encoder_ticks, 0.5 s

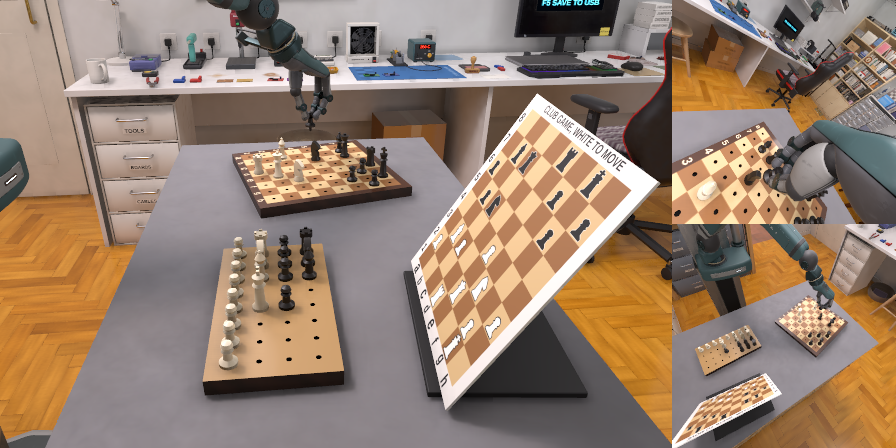R joints -35 40 81 23 0, 610 403 977, -1 0 -100, 82 57 -1, 6, tips 15 36 124, 23 58 125, 6 56 125. Torso joints 615. Camera 675 -660 1274, -1 89 -46, 100 1 0
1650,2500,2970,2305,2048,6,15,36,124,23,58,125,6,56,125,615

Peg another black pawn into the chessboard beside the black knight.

1616,2601,2904,2264,2049,0,15,39,123,23,56,125,6,54,124,615
